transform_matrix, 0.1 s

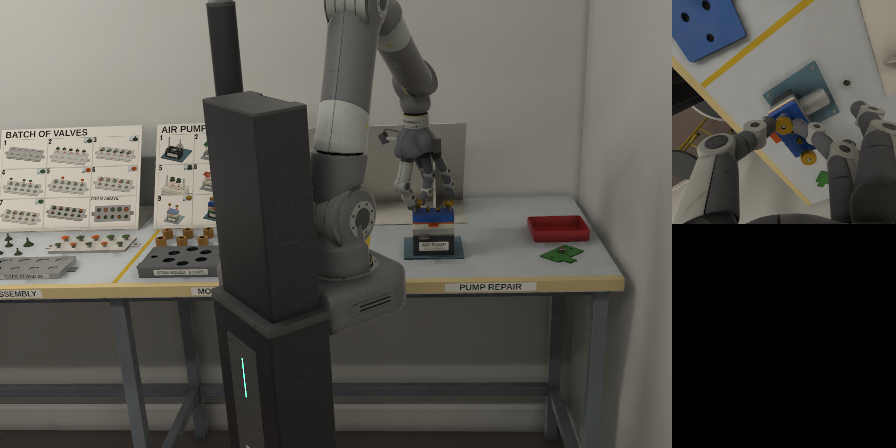R 433 221 942, 0 0 -100, 96 27 0, 19, tips 0 -23 175, 30 95 175, 0 20 177, -30 97 175. Base. Camera -697 -1168 1521, 51 79 -33, 83 -56 -5
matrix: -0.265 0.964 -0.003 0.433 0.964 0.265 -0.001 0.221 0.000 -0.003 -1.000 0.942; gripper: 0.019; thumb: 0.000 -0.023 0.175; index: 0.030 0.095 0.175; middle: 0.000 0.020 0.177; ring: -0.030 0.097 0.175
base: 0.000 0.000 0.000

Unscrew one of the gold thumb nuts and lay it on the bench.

matrix: -0.634 0.773 -0.002 0.432 0.773 0.634 -0.002 0.220 0.000 -0.003 -1.000 0.942; gripper: 0.004; thumb: 0.000 -0.001 0.166; index: 0.030 0.095 0.176; middle: 0.000 -0.016 0.159; ring: -0.030 0.094 0.176
